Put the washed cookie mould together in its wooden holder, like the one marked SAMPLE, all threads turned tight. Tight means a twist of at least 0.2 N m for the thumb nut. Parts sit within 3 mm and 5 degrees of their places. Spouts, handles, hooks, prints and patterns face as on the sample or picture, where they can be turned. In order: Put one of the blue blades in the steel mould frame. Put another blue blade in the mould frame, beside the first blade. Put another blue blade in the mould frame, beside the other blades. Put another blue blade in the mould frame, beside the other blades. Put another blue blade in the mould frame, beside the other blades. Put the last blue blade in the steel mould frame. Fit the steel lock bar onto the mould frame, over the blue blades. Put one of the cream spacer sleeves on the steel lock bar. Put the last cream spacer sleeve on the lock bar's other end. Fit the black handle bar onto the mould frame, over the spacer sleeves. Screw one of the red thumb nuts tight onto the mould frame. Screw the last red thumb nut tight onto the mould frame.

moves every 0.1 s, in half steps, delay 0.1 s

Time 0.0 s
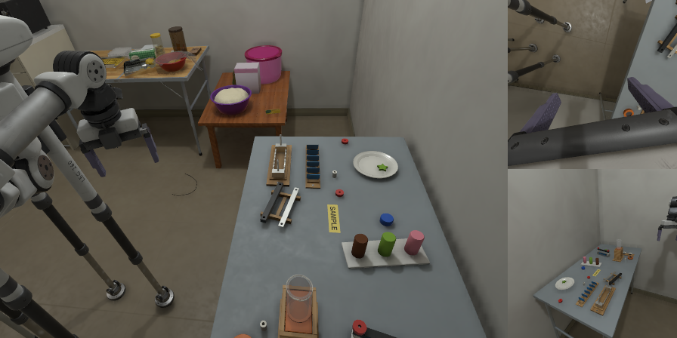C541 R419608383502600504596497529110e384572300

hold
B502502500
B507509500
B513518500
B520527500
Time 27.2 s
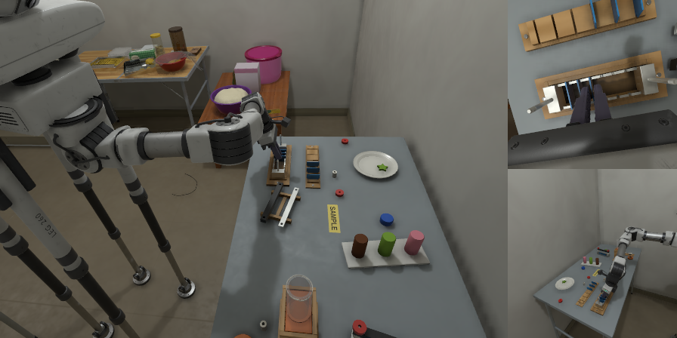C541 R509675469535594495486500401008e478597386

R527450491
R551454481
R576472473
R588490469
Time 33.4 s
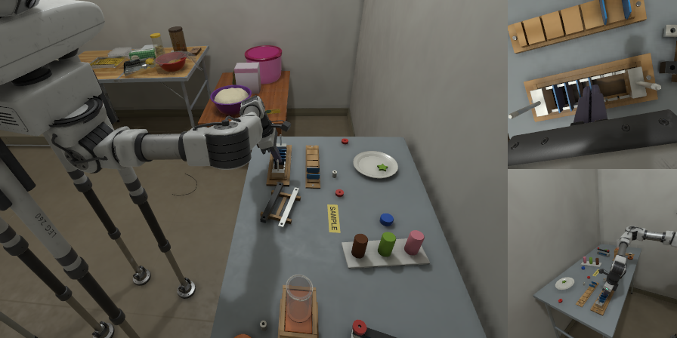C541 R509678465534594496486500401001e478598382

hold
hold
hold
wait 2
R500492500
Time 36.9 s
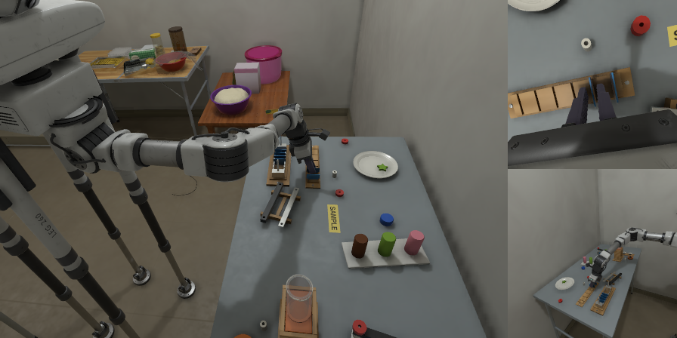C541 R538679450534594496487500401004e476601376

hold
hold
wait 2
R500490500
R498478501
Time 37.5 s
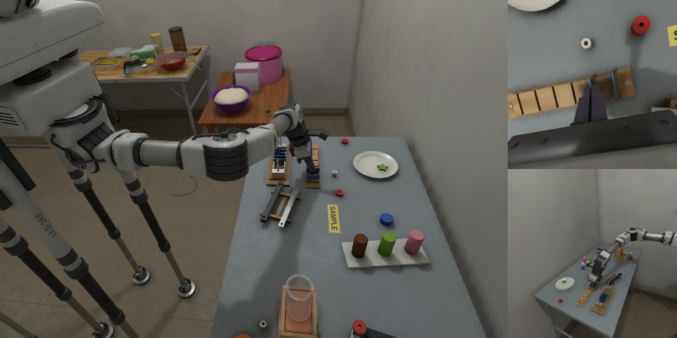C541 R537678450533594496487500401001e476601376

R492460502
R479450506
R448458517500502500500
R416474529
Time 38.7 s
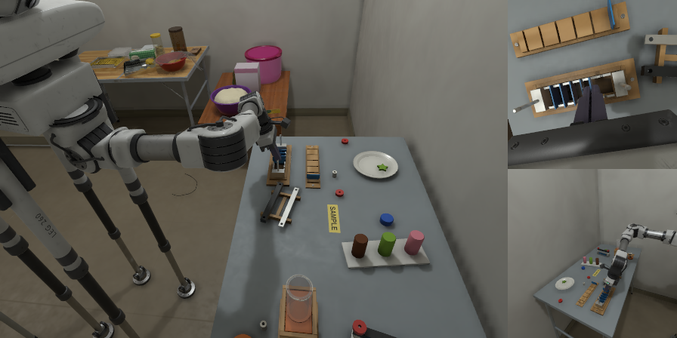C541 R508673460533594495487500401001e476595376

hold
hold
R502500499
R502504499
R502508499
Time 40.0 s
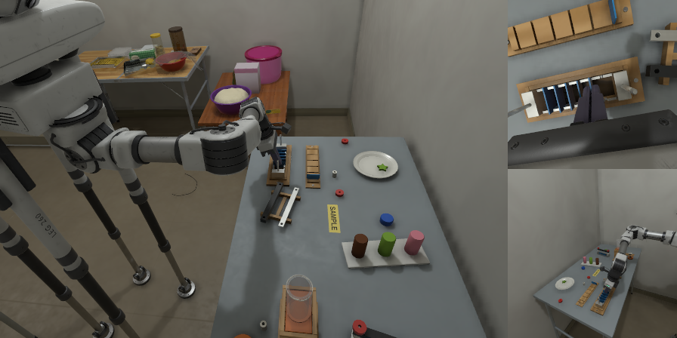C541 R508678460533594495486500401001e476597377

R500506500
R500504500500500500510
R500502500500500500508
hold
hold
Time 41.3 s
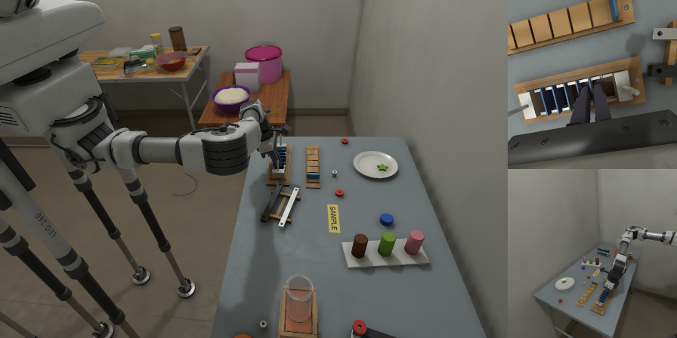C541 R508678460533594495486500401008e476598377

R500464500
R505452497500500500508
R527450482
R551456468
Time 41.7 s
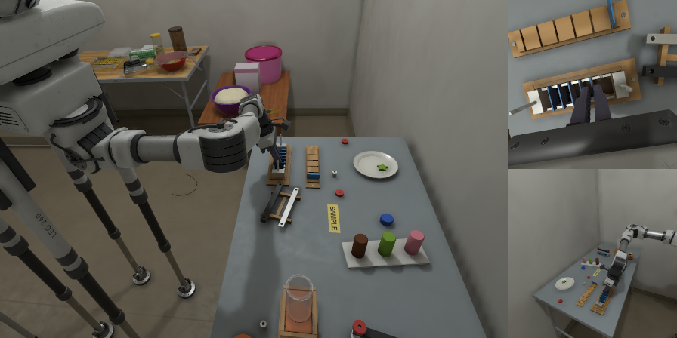C541 R510669459533594495487500401016e475593375

R572476452
R583492447
R584502444
R580504449
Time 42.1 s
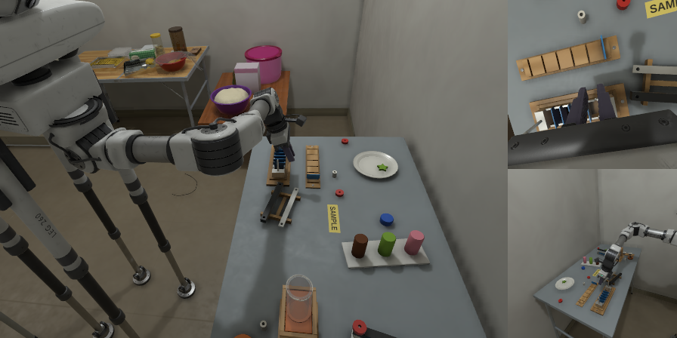C541 R524666450533594495486500401016e473593370

R564512459
R547520470
R524524486
R511520495500500500500
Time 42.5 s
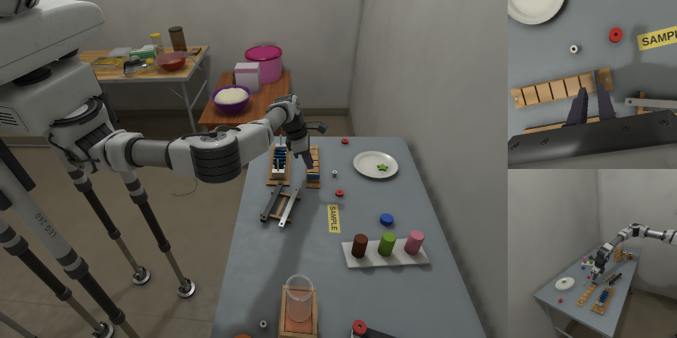C541 R536670442533594495486500401016e473596368

R500512500
R500504500
hold
hold
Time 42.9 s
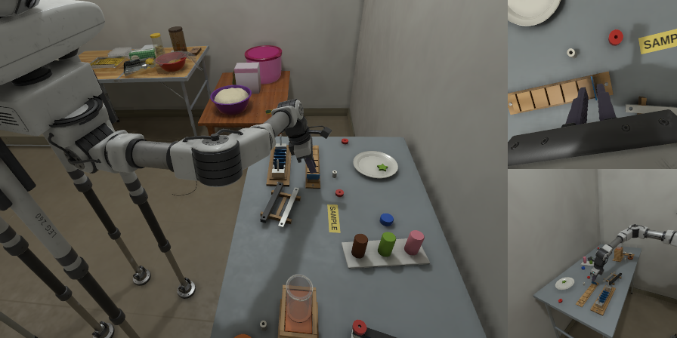C541 R536671442533594495487500401016e473597368

R500508500
R499516498
R499528498
R501532497
R500530500
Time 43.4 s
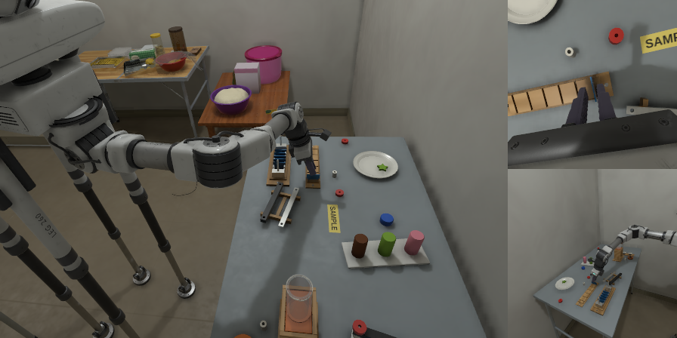C541 R536676442533594495487500401016e474599368

R500522500
R500512500
hold
R500500500
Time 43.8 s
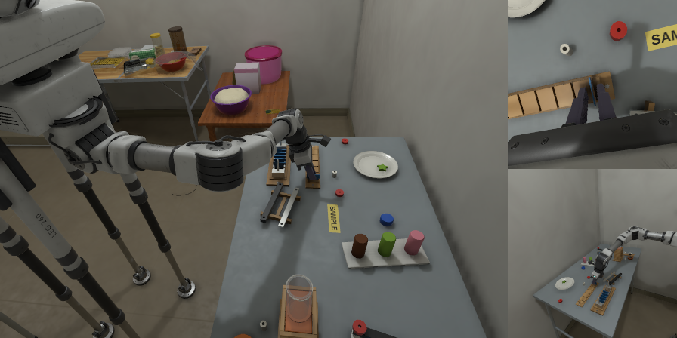C541 R536679442533594495487500401016e474601369

R500500500500500500484
hold
hold
hold
hold
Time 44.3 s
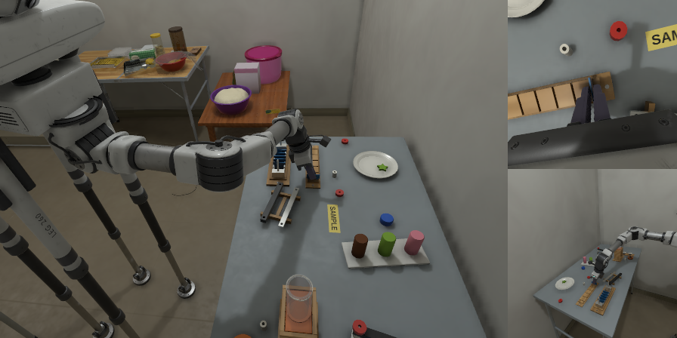C541 R536679442533594495487500401001e474601369

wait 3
R500490500
R498478501
R491460504
R479450511
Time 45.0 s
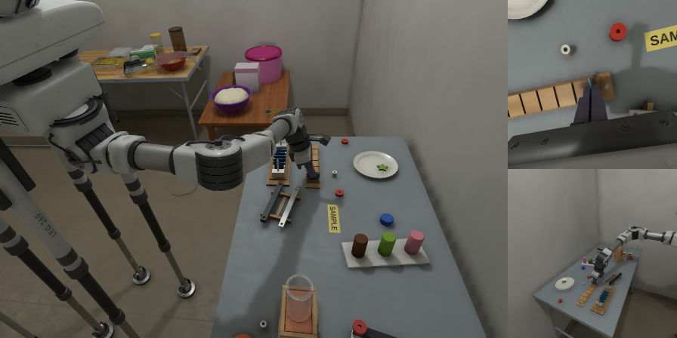C541 R536676442533594495487500401001e473598368

R448458526e496462500
R419474539e498468505
R401488548500500500500
R403494547
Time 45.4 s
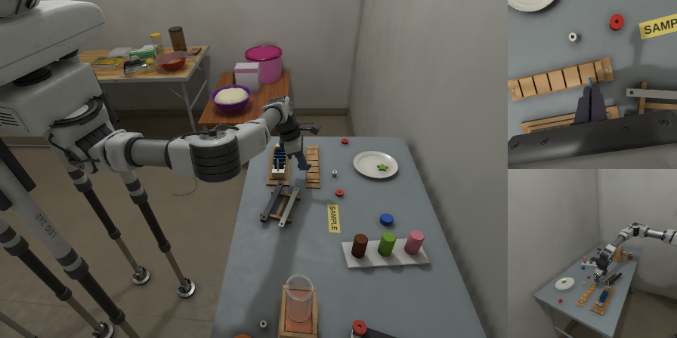C541 R524669447533594495487500401001e473592369

R417504539
R437514530
R464522518
R484524508
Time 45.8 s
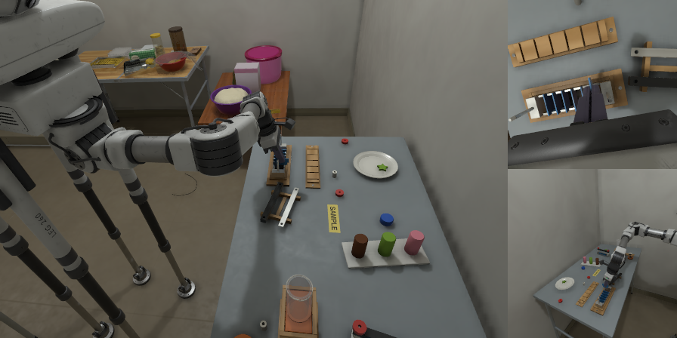C541 R509670455533594496487500401001e474592372

hold
R500506500
hold
hold
R500502500
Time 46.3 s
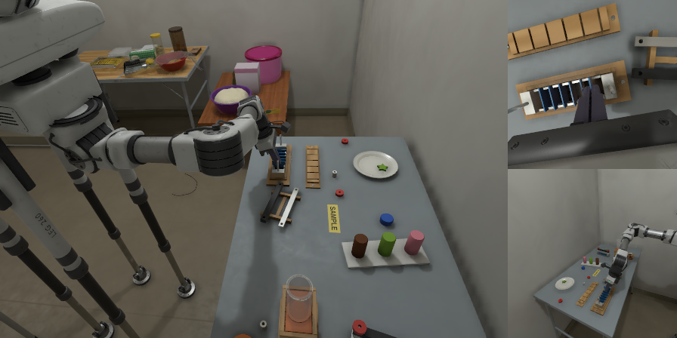C541 R508673455533594496487500401001e474594372

R500506500
R500510500
R500510500
R500510500
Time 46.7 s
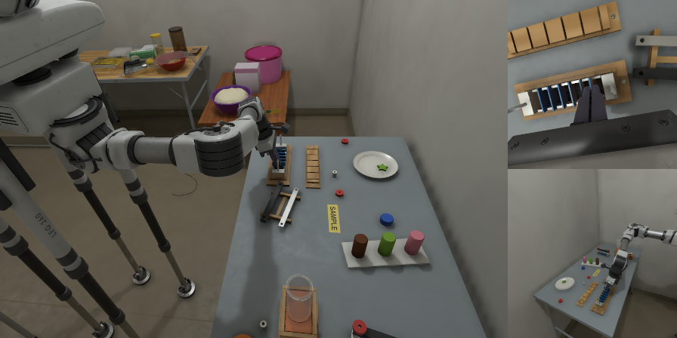C541 R508674455533594496487500401001e475594372

R500510500
R500510500
R500510500
R500510500
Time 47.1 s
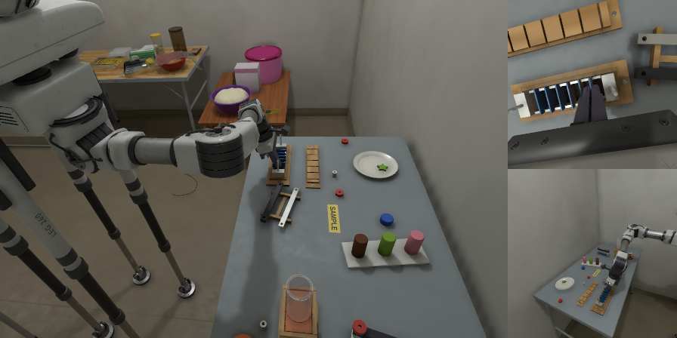C541 R508676455533594496486500401001e475596372

R500512500
R500510500
R500506500
R500502500500500500510
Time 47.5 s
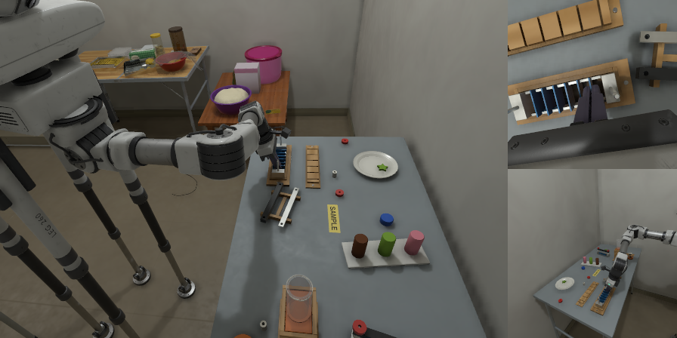C541 R508678455533594496486500401001e475597373

R500502500500500500508
hold
hold
hold
hold
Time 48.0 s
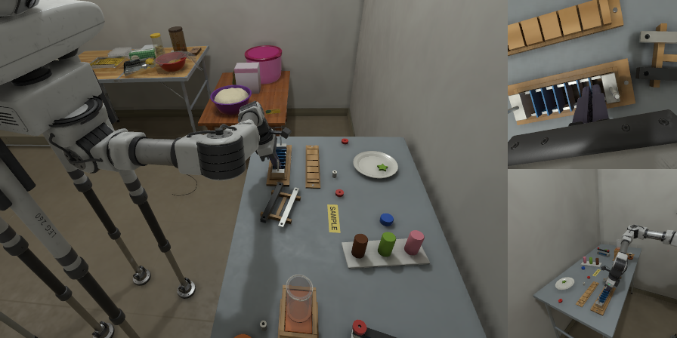C541 R508678455533594496486500401008e475597373

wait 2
R500490500
R500478500
R500456500
R500436500
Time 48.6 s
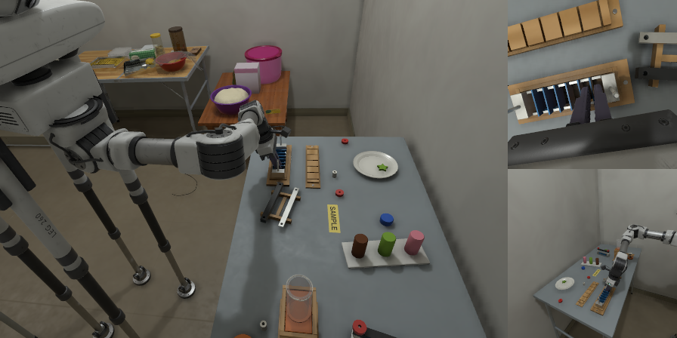C541 R508674455533594496487500401008e475595372

R501412497500498500500
R502400495498496501530
R504406482496486504500
R504426469493476508500
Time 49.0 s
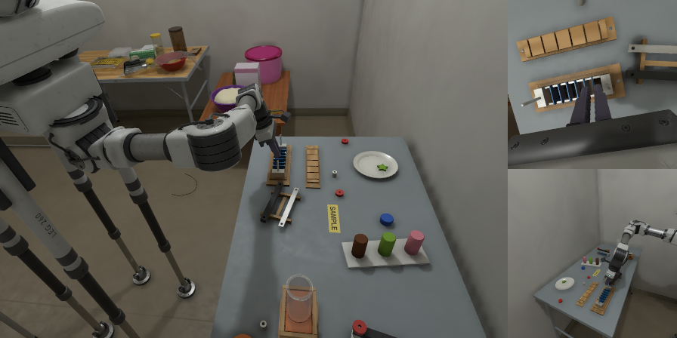C541 R508656454533594496491499400014e472585369

R506464459490466512500
R506496454491464513500
R506518454491462513500
R506522454493462513500
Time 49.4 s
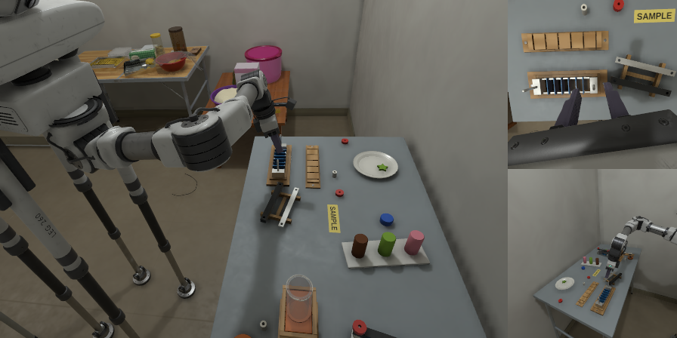C541 R509652446527596497512493401038e468583361

R504524455492462511500
R506522454492462511500
R506522454493462513500
R506522454495462512500
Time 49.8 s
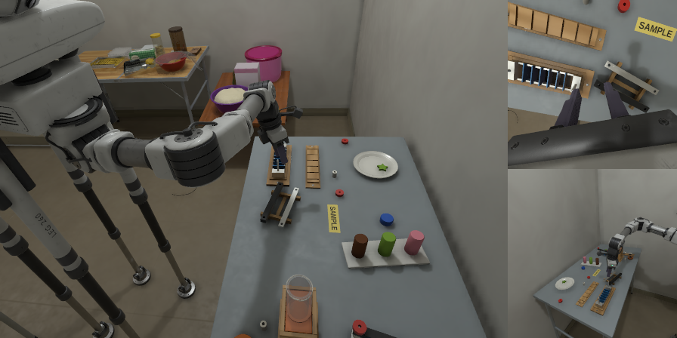C541 R510657436519598498541490410038e465586355

R504524453496460511500
R504522453496460511500
R506522454496462511500
R506522454496462511500
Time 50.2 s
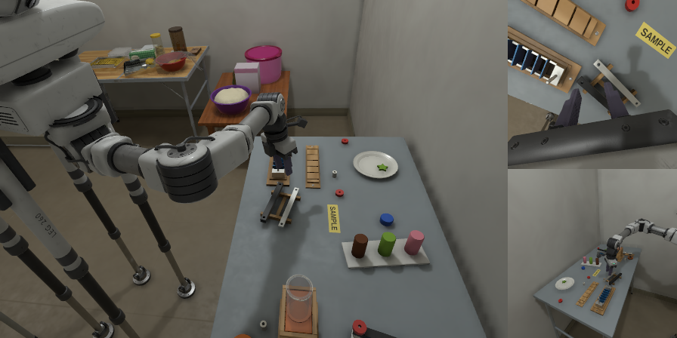C541 R511661428513599499562491422038e462590349

R504522455496460511500
R506522454498460510500
R506522454499462512500
R505522457501464511500
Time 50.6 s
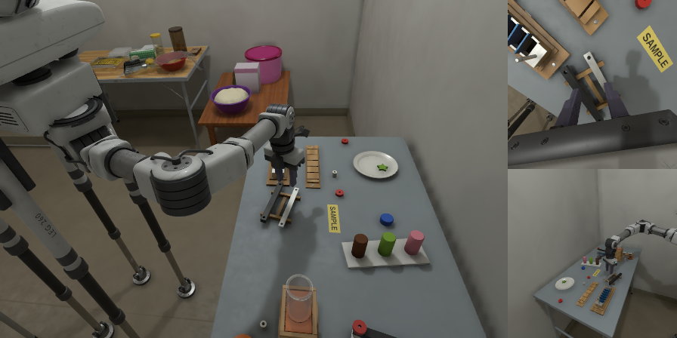C541 R513665419506600500582495442038e459593345

R504524464500468509500
R502528472501474506500
R501530484500484504500
R501526493
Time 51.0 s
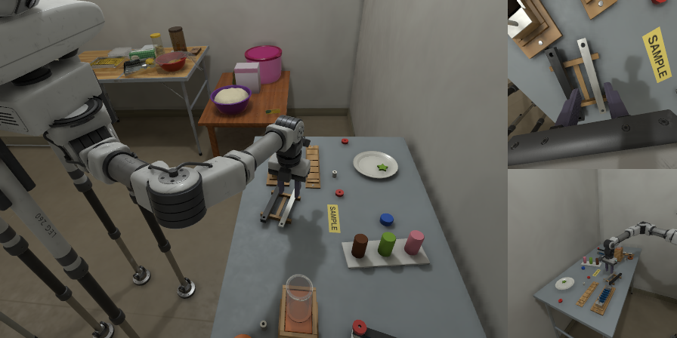C541 R513671411499600500592501461038e458597342

R502514499
hold
R500500500
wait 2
R500508500500500500492
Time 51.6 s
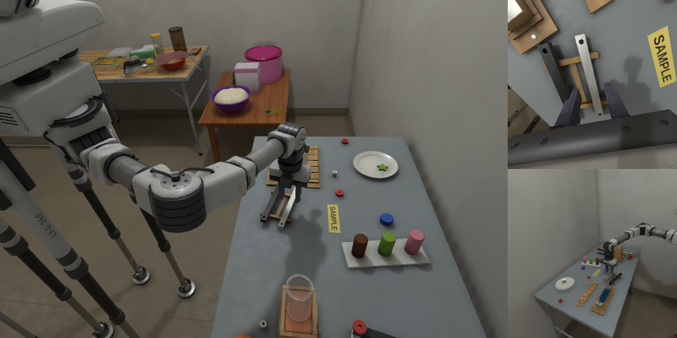C541 R514673411499600500592501462038e458598342

R497518499
R496530497
R496536497
R499534498499502498500
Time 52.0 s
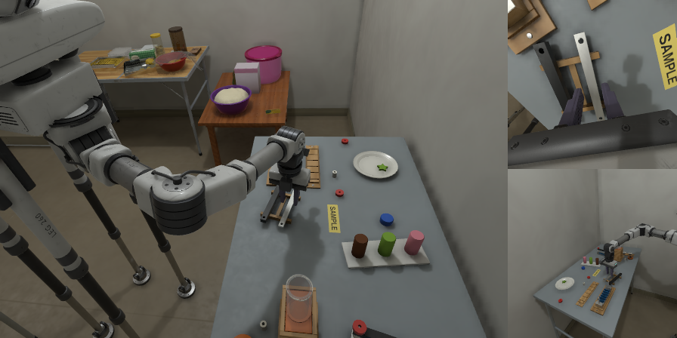C541 R513679411499600500592501461030e458600342

R500524500
R500512500
R500504500
hold
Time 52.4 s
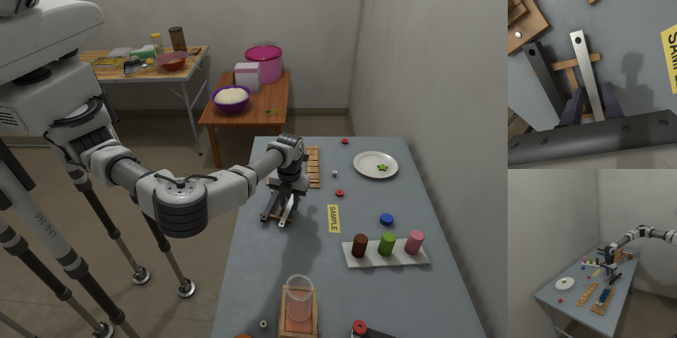C541 R513682411500600500592500461030e458602343

R500500500500500500470
hold
hold
hold
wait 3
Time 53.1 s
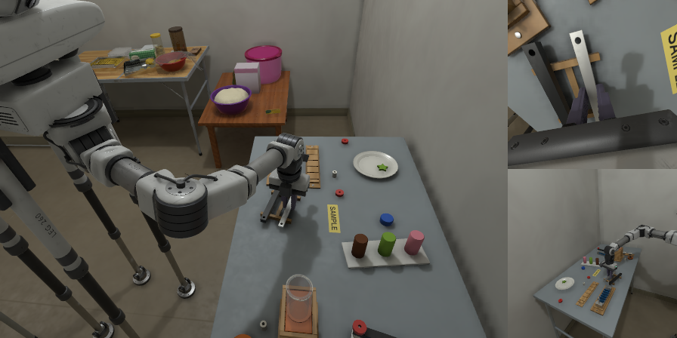C541 R513682411500600500592500461015e458602343

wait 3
R500492500
R501482502
R501466511500498500500
R498456523500496500500
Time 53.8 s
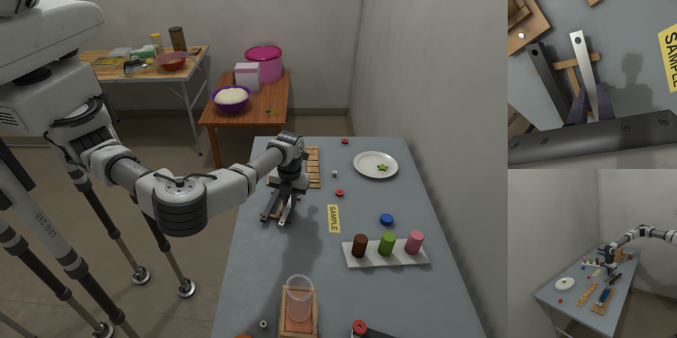C541 R513677412500600500592500462015e458600343

R497454553500492500500
R495458579500490500500
R495462597500486500500
R494460599500486500500
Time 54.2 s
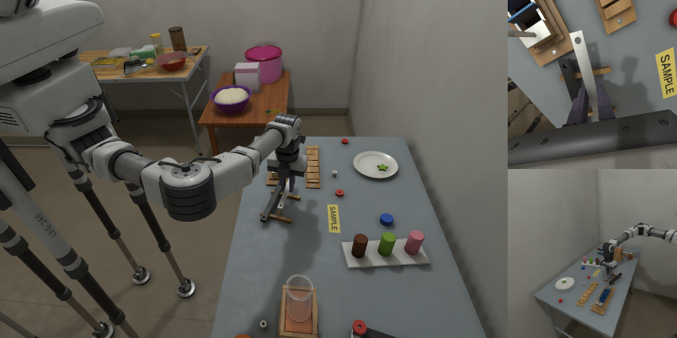C541 R512669428500600500595500469015e464596351

R495460601500486500500
R493460602500486500500
R493462602502486499500
R494462599502486499500
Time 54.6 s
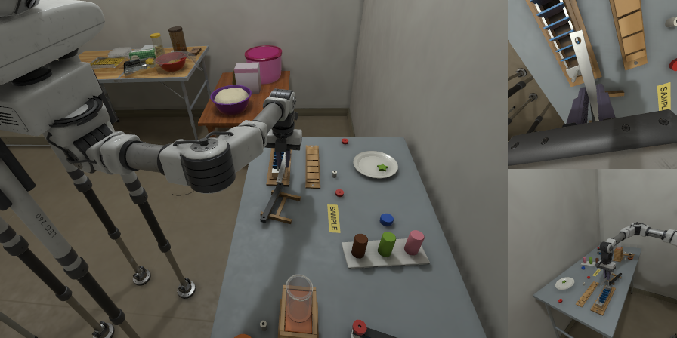C541 R510661448500600500598500478015e472593365

R495464597500486500500
R496470589500488500500
R496494572500490500500
R497518548
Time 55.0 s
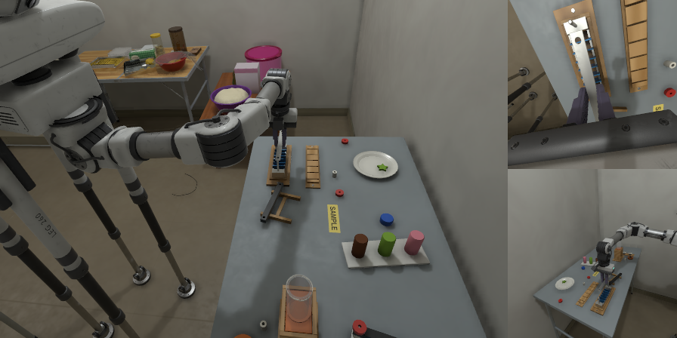C541 R509657465500600500599500486015e476591380

R498530523
R500526509
R500514500500498500500
hold
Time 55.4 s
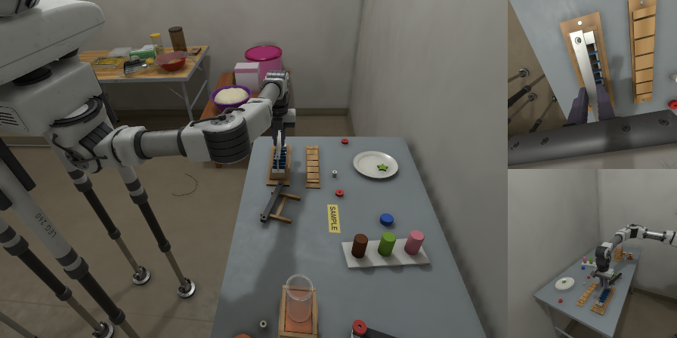C541 R509661467500600500599500487015e477594383

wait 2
R500502500500502500500
R498506501
R498510501
R500510500
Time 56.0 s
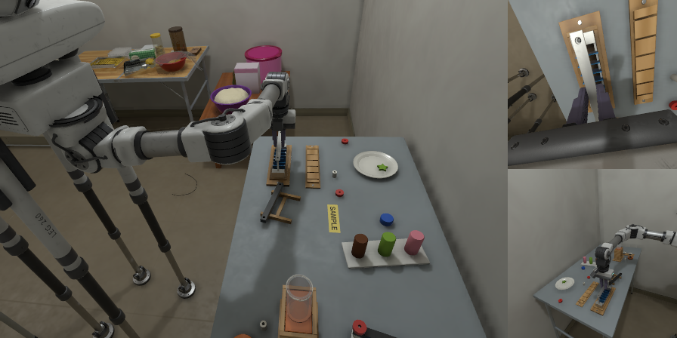C541 R509662467500600500599500486015e478595383

R500510500
R500510500
R500510500
R500508500
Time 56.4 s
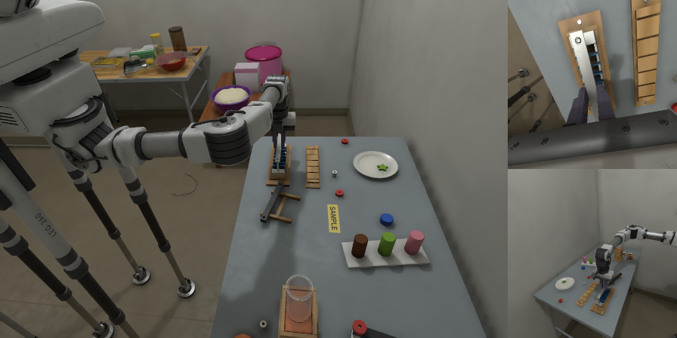C541 R509665467500600500599500486015e478596383

R500508500
R499508498
R499506498
hold
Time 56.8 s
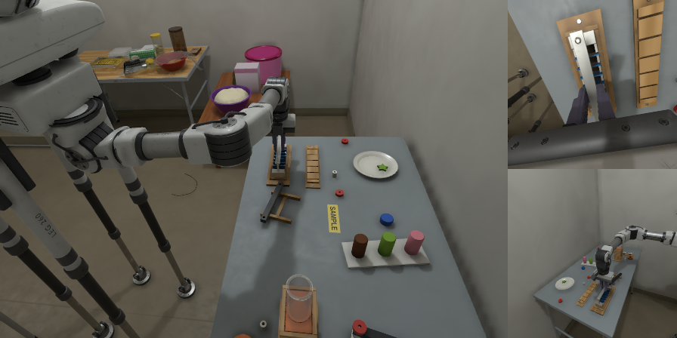C541 R509666467500600500599500486015e478596383

hold
R500506500
R500514500
R500528500
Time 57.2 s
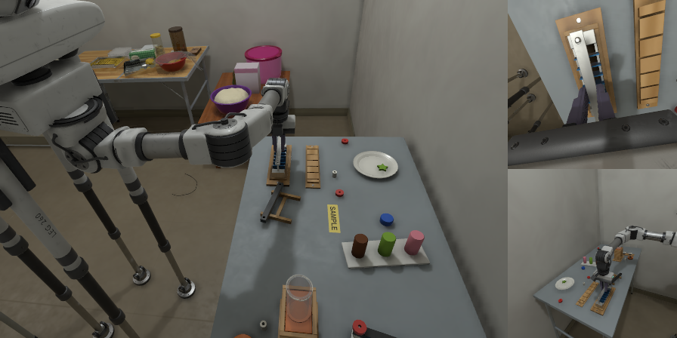C541 R509668467500600500599500486015e478597383

R500536500
R498536501
R500528500
R501516502
